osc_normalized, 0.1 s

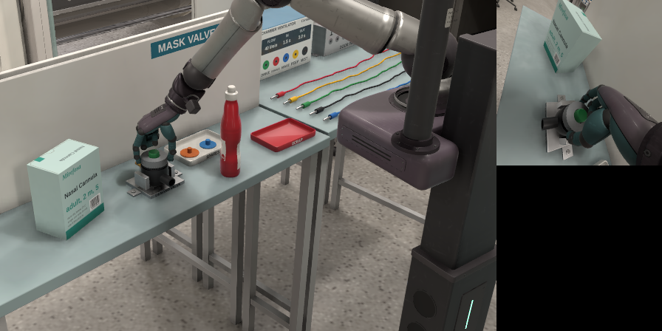R 516 403 972, 0 0 -100, 41 91 0, 40, tips 15 10 124, 15 86 126, 6 44 64, -10 41 57, -22 40 52. Base. Camera -785 1077 1784, 70 -51 -50, -58 -81 3

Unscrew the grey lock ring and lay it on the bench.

[0.002, 0.002, 0.002, 0.000, 0.001, -0.291, 0.07, 0.000, 0.000, 0.000, 0.000, 0.000, 0.000, 0.000, 0.000, 0.000, 0.000, 0.000, 0.000, 0.000, 0.000, 0.000, 0.000, 0.000, 0.000]
